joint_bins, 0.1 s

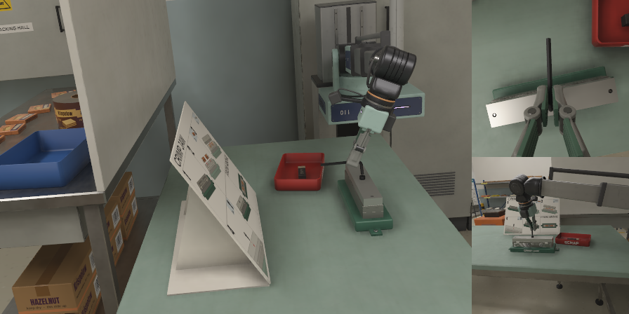R joints 7 99 198 197 -23 -99 91, 874 -185 122, -7 -38 -92, -98 19 0, 5. Torso joints 534. Base. Camera 2011 -414 557, -94 -3 -34, 0 100 -9

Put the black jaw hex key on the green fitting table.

129 129 129 129 131 130 119 0 128 128 128 128
